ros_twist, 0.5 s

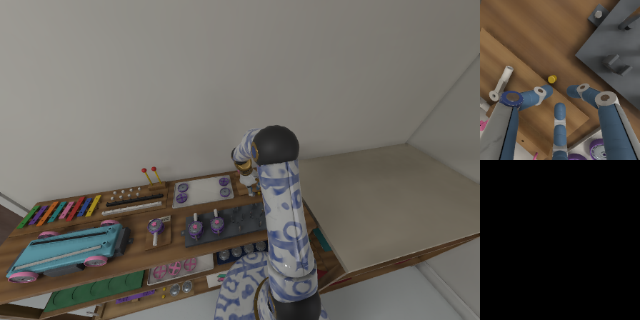R 508 -50 831, -1 -28 -96, -14 95 -28, 24, tips 0 -21 147, 17 10 146, -17 10 147. Base. Camera 22 132 1486, 73 -17 -66, -22 -98 0

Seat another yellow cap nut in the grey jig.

twist: {linear: {x: -0.010, y: -0.048, z: -0.007}, angular: {x: 0.46, y: 0.09, z: 0.58}}
gripper: {position: 0.027}
thumb: {thumb_x: 0.000, thumb_y: 0.000, thumb_z: 0.000}
index: {index_x: 0.000, index_y: 0.000, index_z: 0.000}
middle: {middle_x: 0.000, middle_y: 0.000, middle_z: 0.000}
cmd_vel: {linear: {x: 0.000, y: 0.000}, angular: {z: 0.000}}
